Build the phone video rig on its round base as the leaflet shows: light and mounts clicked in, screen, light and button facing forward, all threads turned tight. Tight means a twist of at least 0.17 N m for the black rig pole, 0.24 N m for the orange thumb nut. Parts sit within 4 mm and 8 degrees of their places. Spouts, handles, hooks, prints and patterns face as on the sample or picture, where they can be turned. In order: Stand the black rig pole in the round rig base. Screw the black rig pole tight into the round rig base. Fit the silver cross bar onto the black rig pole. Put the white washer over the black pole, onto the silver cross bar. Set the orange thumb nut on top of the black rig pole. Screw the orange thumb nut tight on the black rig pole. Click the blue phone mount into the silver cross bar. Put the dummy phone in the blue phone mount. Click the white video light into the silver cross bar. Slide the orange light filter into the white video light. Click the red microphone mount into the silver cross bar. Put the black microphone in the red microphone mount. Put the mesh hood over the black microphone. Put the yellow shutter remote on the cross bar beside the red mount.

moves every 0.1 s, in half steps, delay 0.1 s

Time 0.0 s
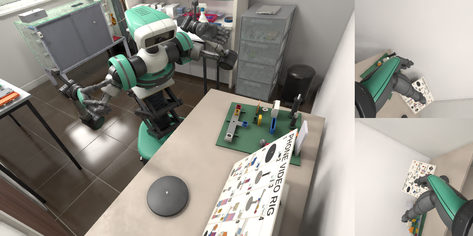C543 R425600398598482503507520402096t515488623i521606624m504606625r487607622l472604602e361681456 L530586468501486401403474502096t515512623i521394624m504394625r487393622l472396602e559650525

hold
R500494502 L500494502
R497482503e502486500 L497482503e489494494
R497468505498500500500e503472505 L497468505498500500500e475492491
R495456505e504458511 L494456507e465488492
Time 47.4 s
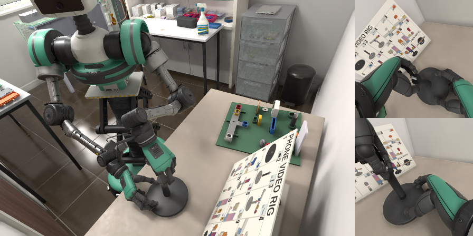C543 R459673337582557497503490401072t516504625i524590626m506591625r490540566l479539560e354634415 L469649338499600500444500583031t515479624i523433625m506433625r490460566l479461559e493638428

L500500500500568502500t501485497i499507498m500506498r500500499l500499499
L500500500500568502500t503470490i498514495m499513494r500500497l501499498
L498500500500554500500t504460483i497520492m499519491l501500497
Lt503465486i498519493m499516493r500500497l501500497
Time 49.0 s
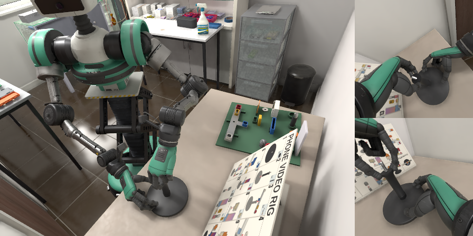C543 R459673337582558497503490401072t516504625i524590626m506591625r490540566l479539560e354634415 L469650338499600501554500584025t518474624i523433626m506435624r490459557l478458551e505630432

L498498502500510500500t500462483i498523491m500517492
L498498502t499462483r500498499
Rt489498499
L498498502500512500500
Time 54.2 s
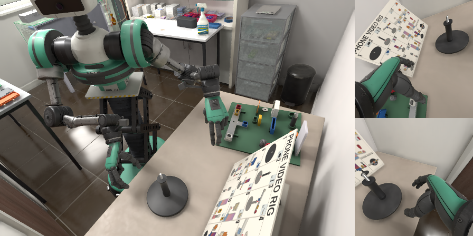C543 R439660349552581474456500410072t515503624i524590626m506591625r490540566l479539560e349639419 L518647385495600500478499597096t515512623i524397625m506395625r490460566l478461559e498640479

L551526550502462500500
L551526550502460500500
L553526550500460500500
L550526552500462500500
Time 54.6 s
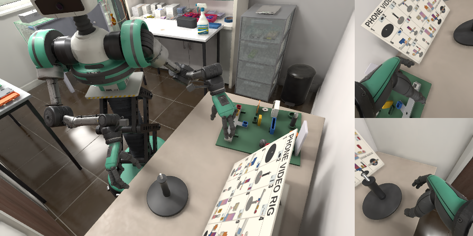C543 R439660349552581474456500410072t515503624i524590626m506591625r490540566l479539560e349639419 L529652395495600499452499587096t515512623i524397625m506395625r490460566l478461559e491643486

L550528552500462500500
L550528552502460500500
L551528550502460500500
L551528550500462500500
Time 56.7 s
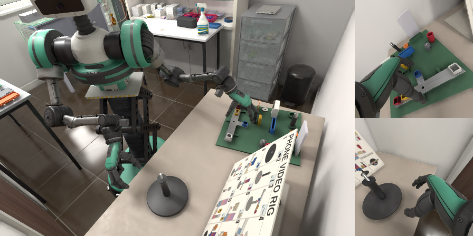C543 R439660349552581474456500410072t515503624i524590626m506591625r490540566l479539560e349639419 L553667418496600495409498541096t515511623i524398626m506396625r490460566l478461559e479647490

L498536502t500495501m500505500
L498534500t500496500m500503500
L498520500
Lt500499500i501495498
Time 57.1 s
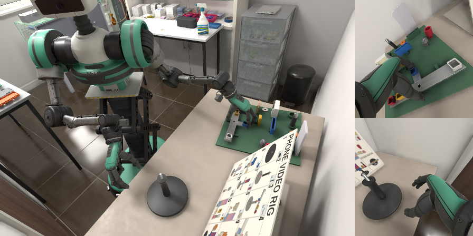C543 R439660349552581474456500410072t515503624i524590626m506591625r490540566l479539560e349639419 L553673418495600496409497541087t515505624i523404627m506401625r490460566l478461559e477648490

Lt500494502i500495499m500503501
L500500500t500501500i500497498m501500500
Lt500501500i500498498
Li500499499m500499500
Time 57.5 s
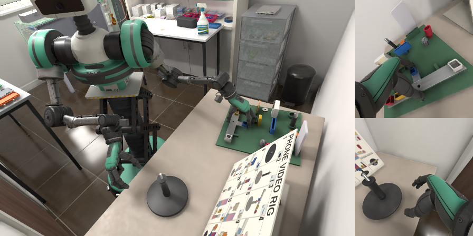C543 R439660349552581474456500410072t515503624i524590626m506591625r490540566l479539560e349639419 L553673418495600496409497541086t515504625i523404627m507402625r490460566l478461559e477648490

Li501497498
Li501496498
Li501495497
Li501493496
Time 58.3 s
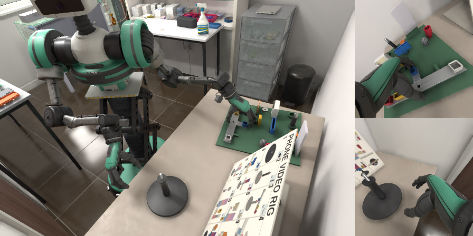C543 R439660349552581474456500410072t515503624i524590626m506591625r490540566l479539560e349639419 L553673418495600496409497541089t515505625i524400625m506402626r490460566l478461559e477648490

Li500501500
hold
hold
hold
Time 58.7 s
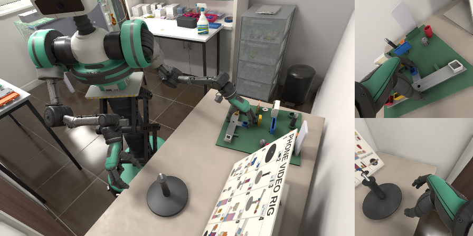C543 R439660349552581474456500410072t515503624i524590626m506591625r490540566l479539560e349639419 L553673418495600496409497541089t515505625i524401625m506402626r490460566l478461559e477648490

Lt500498500i500503500m500502500
Lt500496500i500505500m500504500
Li500505500m500504500
Lt500497500i500505500m500505500
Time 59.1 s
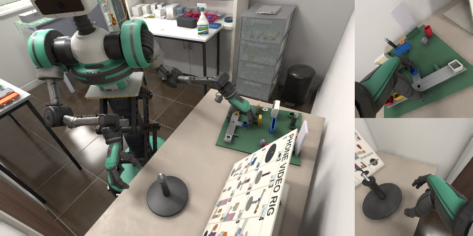C543 R439660349552581474456500410072t515503624i524590626m506591625r490540566l479539560e349639419 L553673418495600496409497541081t515501625i524406625m506405626r490460566l478461559e477648490

Lt500497500i500505500m500505500
Lt500497500i500505500m500505500
Lt500502500i500501500m500505500
Lt500496501i500503501m500502500
Lt500486501i499506501m500504500r500500498l501500498
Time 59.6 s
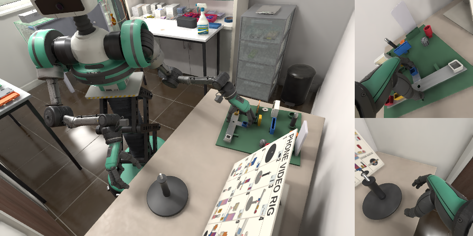C543 R439660349552581474456500410072t515503624i524590626m506591625r490540566l479539560e349639419 L553673418495600496409497541077t515502625i524410625m506410626r490460566l478461559e477648490

Lt501476500i499510500m500508499r500500497
L500498500t501477500i499511500m500509499l501500497
L500490500i499512500m500510499r500500497
L500480500r500500497l500500498
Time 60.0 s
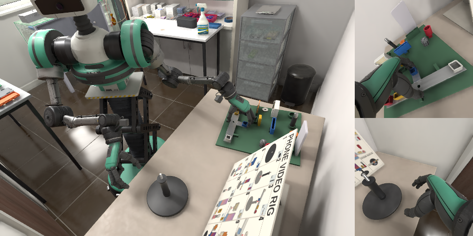C543 R439660349552581474456500410072t515503624i524590626m506591625r490540566l479539560e349639419 L553673418495600496409497541073t515498625i524410626m506410626r490460563l479461557e477648490

L500474500l500500498
L498474500r500500497l500500498
L493478494500506500500
L488482489500512500500r500499497l500499498
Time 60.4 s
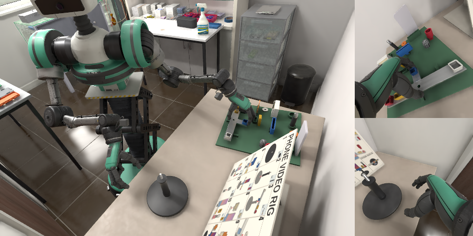C543 R439660349552581474456500410072t515503624i524590626m506591625r490540566l479539560e349639419 L553669418495600496409497541073t515498625i524410626m506410626r491460559l479460554e479648490

L478482481500522500500
L469478473500530500500
L464474468500536498500r499499499l500499498
L464472468498538498500
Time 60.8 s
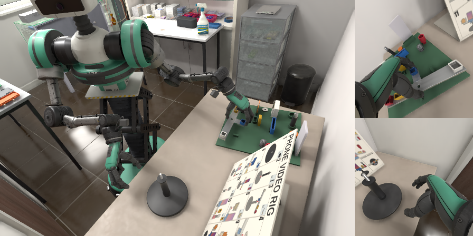C543 R439660349552581474456500410072t515503624i524590626m506591625r490540566l479539560e349639419 L548665414495600497417497556073t515498625i524410626m506410626r491459557l479459552e481646491

L462470465498540498500
L462470465498540500500r500498499
L462468467500540500500
L464468468498538500500
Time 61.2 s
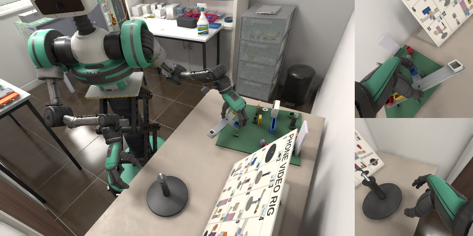C543 R439660349552581474456500410072t515503624i524590626m506591625r490540566l479539560e349639419 L540660407496600497436499577073t515498625i524410626m506410626r490458556l478459551e485644491

L464468468498538500500
L462468467498540500500
L462466467498540498500
L464468468498540498500
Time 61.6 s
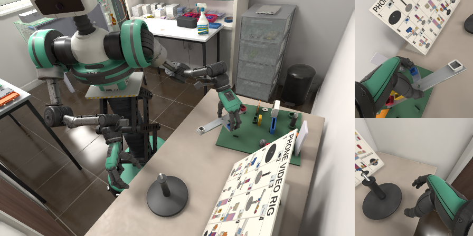C543 R439660349552581474456500410072t515503624i524590626m506591625r490540566l479539560e349639419 L532653401496600498459500591073t515498625i524410626m506410626r490457556l478459551e490642490

L464468468498538500500
L464468468498538502500
L464468466498538500500
L464468466498540500500
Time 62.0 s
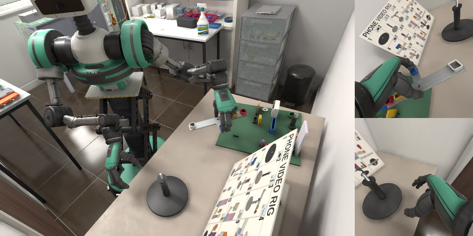C543 R439660349552581474456500410072t515503624i524590626m506591625r490540566l479539560e349639419 L525647394496600498486501599073t515498625i524410626m506410626r490457556l478459551e497639485

L462468467498540500500
L462468467498538500500
L462470467498538500500
L464470466498538500500
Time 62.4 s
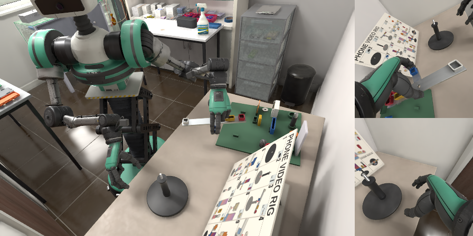C543 R439660349552581474456500410072t515503624i524590626m506591625r490540566l479539560e349639419 L517641387497600498513502599073t515498625i524410626m506410626r490457556l478459551e504636479

L464470468498540502500
L462470465498540502500
L461472465498538502500
L461474465498538500500
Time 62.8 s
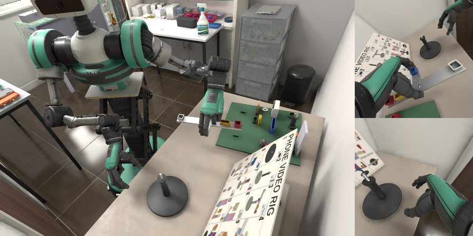C543 R439660349552581474456500410072t515503624i524590626m506591625r490540566l479539560e349639419 L510636380496600498541504591073t515498625i524410626m506410626r490457556l478459551e510631470

L461476465498538500500
L461476465498540502500
L461476465498540502500
L459478464498538502500e528456457
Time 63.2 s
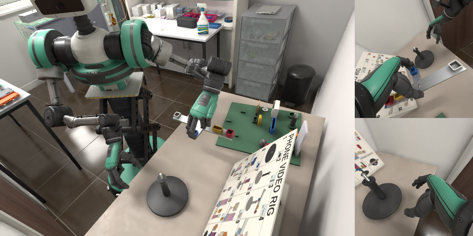C543 R439660349552581474456500410072t515503624i524590626m506591625r490540566l479539560e349639419 L501631373495600499564504576073t515498625i524410626m506410626r490457556l478459551e516624461

L459480463496538501500
L459484463496538501500
L457486462498538502500
L457488462498538502500
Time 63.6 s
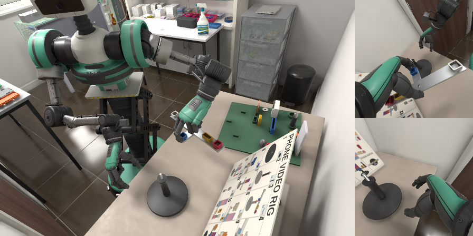C543 R439660349552581474456500410072t515503624i524590626m506591625r490540566l479539560e349639419 L493628366494600498583506556073t515498625i524410626m506410626r490457556l478459551e521614452

L459490463498538502500
L461494463498538502500
L461498463497538503500
L459502461497538503500
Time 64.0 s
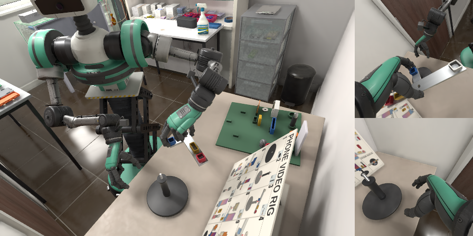C543 R439660349552581474456500410072t515503624i524590626m506591625r490540566l479539560e349639419 L485627359493600500595507532073t515498625i524410626m506410626r490457556l478459551e522605440

L455508460500538502500
L455510460498538502500
L457514462498540502500
L459518464498540502500
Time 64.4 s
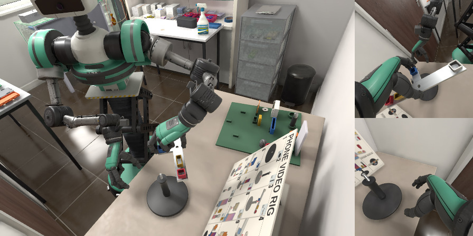C543 R440660349552581474456500410072t515503624i524590626m506591625r490540566l479539560e349639419 L476629351491600501599509505073t515498625i524410626m506410626r490457556l478459551e512611423

L460522467500540502500
L460524467500538502500e452492438
L466526470500536500500e458482446
L471524473498532500500t500479500i500511500e465478456
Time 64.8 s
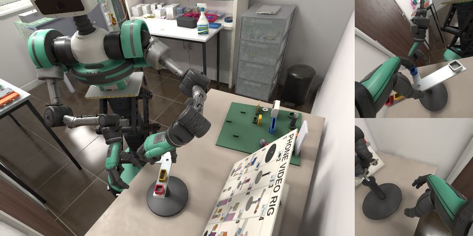C543 R439660349552581474456500410072t515503624i524590626m506591625r490540566l479539560e349639419 L468634344490599504597511477073t515498625i524410626m506410626r490457556l478459551e502610410

L479520481498524500500e472482467
R500498500 L486512489500516500500e482486480
hold
hold
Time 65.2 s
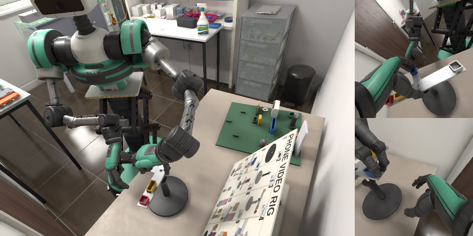C543 R439660348552581474456500410072t515503624i524590626m506591625r490540566l479539560e349639419 L464638340490599505592511462073t515498625i524410626m506410626r490457556l478459551e497607405

hold
hold
hold
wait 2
L497504497506498499500
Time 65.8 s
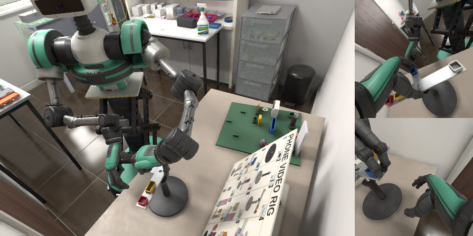C543 R439660348552581474456500410072t515503624i524590626m506591625r490540566l479539560e349639419 L464638340490599505592511462073t515498625i524410626m506410626r490457556l478459551e497607405

L493508496513496497500e485490484
L493510496e488488487
L496510499e500492498
L500514502t502479500m499510499
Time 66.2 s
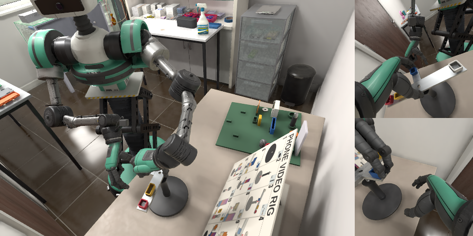C543 R439660348552581474456500410072t515503624i524590626m506591625r490540566l479539560e349639419 L463640340492599511593512465073t515498625i524410626m506410626r490457556l478459551e495606403

L502514502
L500508500
hold
hold
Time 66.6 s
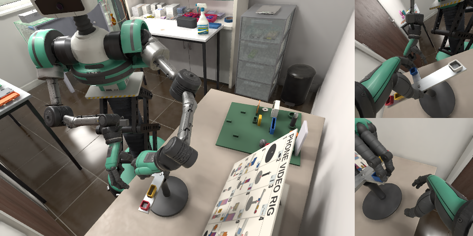C543 R439660348552581474456500410072t515503624i524590626m506591625r490540566l479539560e349639419 L464642340492599511593512465073t515498625i524410626m506410626r490457556l478459551e496606403

hold
hold
hold
L500508500
L500518502
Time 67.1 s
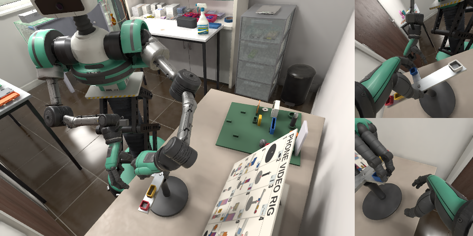C543 R439660348552581474456500410072t515503624i524590626m506591625r490540566l479539560e349639419 L464642340492599511593512465073t515498625i524410626m506410626r490457556l478459551e496606403

L500524502
L500520500
L500512500
hold
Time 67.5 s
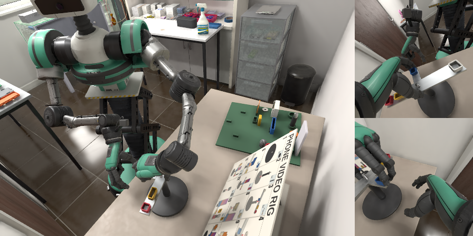C543 R439660348552581474456500410072t515503624i524590626m506591625r490540566l479539560e349639419 L464647340492599511593512465073t516498625i524410626m506410626r490457556l478459551e495608404

hold
hold
L500504500502500500500t500489500i500506500m500505499
L500502500t499500500i500501500m500501500
Lt500501500i500499500m500499500
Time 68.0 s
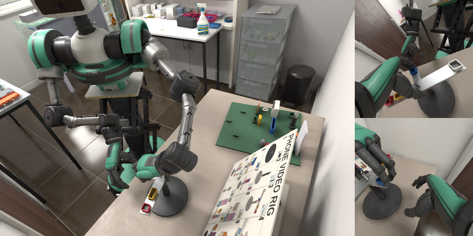C543 R439660349552581474456500410072t515503624i524590626m506591625r490540566l479539560e349639419 L463647340492599511593512465075t515500625i524410625m506410625r490457556l478459551e495608403

Lt500501500i500498500m500498500
Lt500501500i500498500m500498500
L502498500t500502500i500497500m500497500
L502488500t500507499i500492500m500491500r500502504l500500502
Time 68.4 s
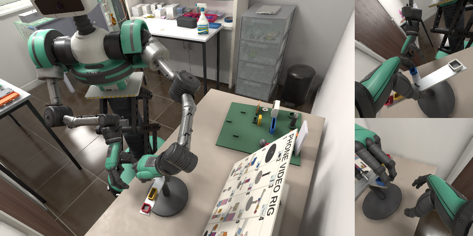C543 R439660348552581474456500410072t515503624i524590626m506591625r490540566l479539560e349639419 L464647340492599511593512465080t515502625i524407625m506407625r490457556l478459551e495608403

L502476500t500506500i500492500r500501503l500501503
L502466500t500503500r500502507l501502506
L504462499i499498500l500501504
L504464499r500500504
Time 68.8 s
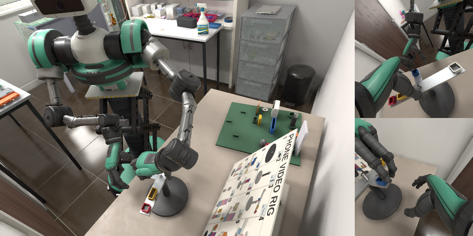C543 R439660348552581474456500410072t515503624i524590626m506591625r490540566l479539560e349639419 L464641340492599511593512465093t515507625i524399625m506399625r490459563l479460556e495606403

L502472498r500500502l500500502
L502482500t500501500r500500502
hold
Lr500500502l501500501
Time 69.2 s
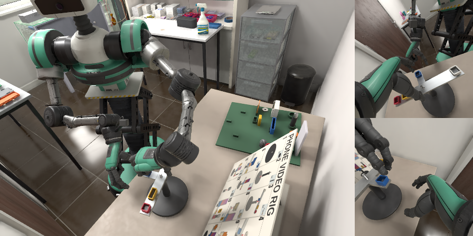C543 R439660348552581474456500410072t515503624i524590626m506591625r490540566l479539560e349639419 L465637340492599511593512465094t515508624i523399625m506399625r490459566l479460558e495605403

hold
Ll500500501
Li499500500m500506500
L498500500t500502499i496498499m499528493
Lt500504499i494496499m499550472
Lt500504499i494496499m500547457
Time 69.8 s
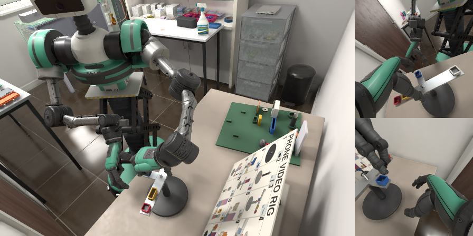C543 R439660348552581474456500410072t515503624i524590626m506591625r490540566l479539560e349639419 L465637339492599511593512465081t515509624i520397625m505430616r490459566l478460559e495605402

Lt500503499i496498499m501526462
hold
Lm501502493
Li499497499m500500495
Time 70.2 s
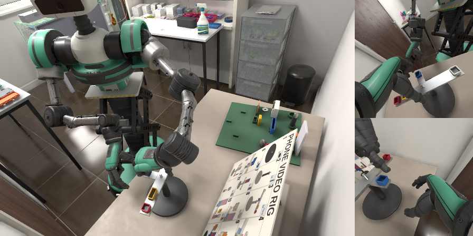C543 R439660348552581474456500410072t515503624i524590626m506591625r490540566l479539560e349639419 L465637339492599511593512465070t515512623i516398625m506457578r490459566l478460559e495605402

Lm500500496
hold
hold
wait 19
L503494503500496500500t500493502i500502501
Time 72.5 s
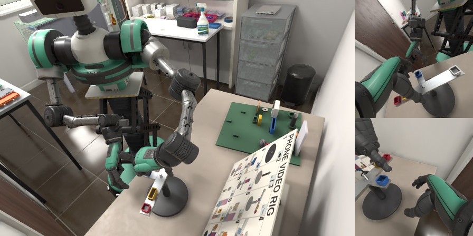C543 R439660348552581474456500410072t515503624i524590626m506591625r490540566l479539560e349639419 L465637339492599511593512465072t515512623i515394624m506456574r490459566l478460559e495605402

L507490504498490500500t500487502i500507502
L514482509498480500500t500484501i500511501
L520476512498472500500i500512501
L527470516498464500500t500491500i500511500
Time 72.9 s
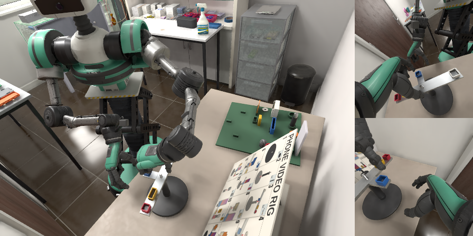C543 R439660348552581474456500410072t515503624i524590626m506591625r490540566l479539560e349639419 L467634341491599509597511476050t516496625i515406626m506456574r490459566l478460559e501605407

L529470517496462499500t499489500i500511500
L531470519496460499500t500487500i500511500e557488559
L530472521498460498500i500511500
L534474524498460498500t500498500i500504500r500501499
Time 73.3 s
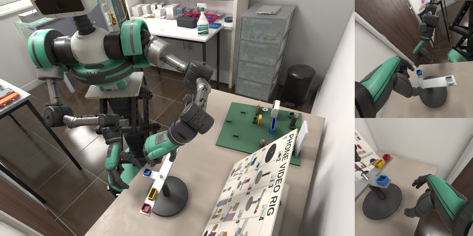C543 R439660348552581474456500410072t515503624i524590626m506591625r490540566l479539560e349639419 L473628344491599504600509504030t515483625i515420626m506456574r490459566l478460559e512603419

L534476524498462500500t501484497i502517497m500500498r500500498l501500499
L534476524498462500500t500499500i500504500m500500499r500501500l501500501
L534478524498462498500t501490498i501512498r500500499l501500500
L535480526498460498500t499506501i499495501m500500501r500500501l500500501
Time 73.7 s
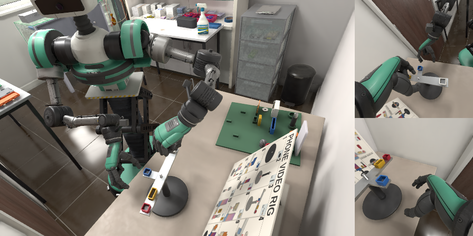C543 R439660348552581474456500410072t515503624i524590626m506591625r490540566l479539560e349639419 L480624349491600501595508530018t516476624i516430625m506457573r490460566l479461559e521598432

L537482526498460498500
L537482526498462498500
L535484526498462498500
L537486528498460498500
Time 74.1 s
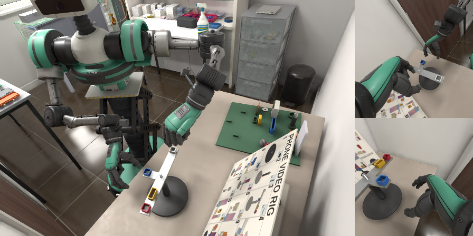C543 R440660348552581474456500410072t515503624i524590626m506591625r490540566l479539560e349639419 L487621354493600498583507555024t515480624i515426625m506457574r490460566l479460560e526584447

L538488531498460498500
L538490531498460498500
L539490529498462498500
L539492529500462498500
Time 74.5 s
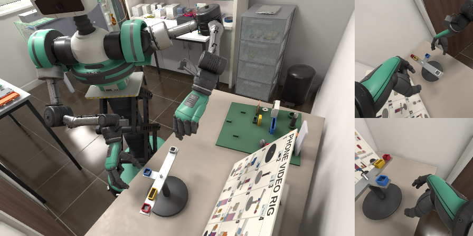C543 R439660349552581474456500410072t515503624i524590626m506591625r490540566l479539560e349639419 L495619360496600495565506576025t515481624i515426625m506457574r490460566l479460560e525566461

L538494531501462496500
L538496531501460496500
L538496531501460496500
L538496531500462498500
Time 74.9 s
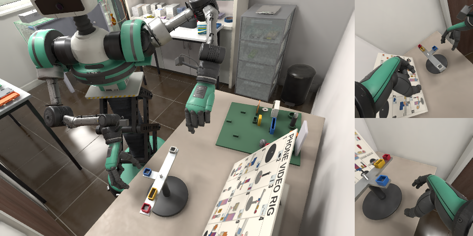C543 R439660348552581474456500410072t515503624i524590626m506591625r490540566l479539560e349639419 L503618366500600495541504591025t515481624i515426625m506457574r490460566l479460560e520555472

L538498531500462498500
L540500531500462498500
L538502533501462496500
L538500533501462496500e461452518
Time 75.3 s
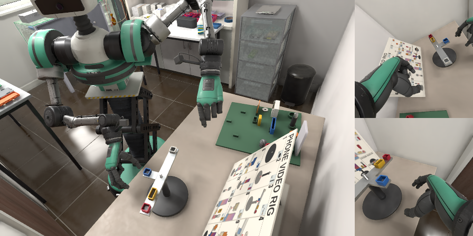C543 R439660348552581474456500410072t515503624i524590626m506591625r490540566l479539560e349639419 L512618372502600496515504599025t515481624i515426625m506457574r490460566l479460560e513545478

L540502533502460498500e466460515
L540504531502460498500e469466512
L540506531502460498500e468466505
L540506531502462498500e467466501
